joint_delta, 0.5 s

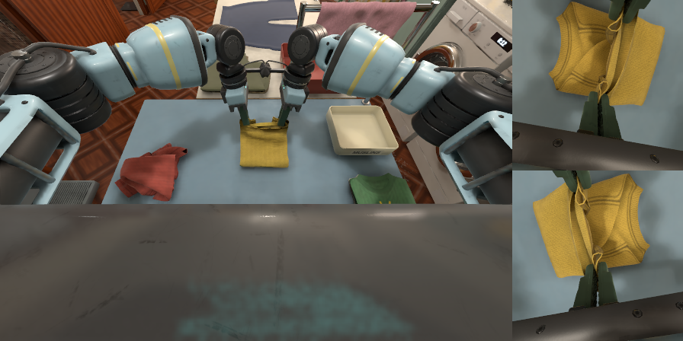R joints 105 20 -84 72 95 -88 -38, 556 -81 901, -17 17 -97, 98 0 -17, 5. L joints 111 13 -95 67 103 -80 -38, 560 32 900, -15 -18 -97, -99 1 15, 3. Torso joints 428. Base. Head 0 63. Camera 166 0 1317, 45 0 -89, 0 -100 0

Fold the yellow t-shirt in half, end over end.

R468399500262503487362502 L444387509229511458350497 B500500500
